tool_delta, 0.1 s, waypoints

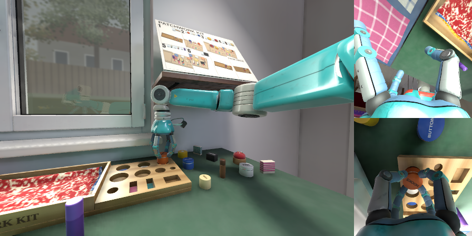R -52 150 439, 1 100 0, -39 0 -92, 35, tips 0 -24 122, 23 0 123, 0 25 123, -25 0 123. L -415 18 55, -1 100 0, -14 0 99, 67, tips 0 40 124, 96 0 109, 0 -40 123, -96 0 109. Base. Head -36 2. Camera 986, 0 4 100, 100 0 0

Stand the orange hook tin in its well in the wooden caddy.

R500500502500500501485t500520489i469500481m500469482r532500482 L500500500500500500499t500500500i500500500m500500500r500500500 B499500500
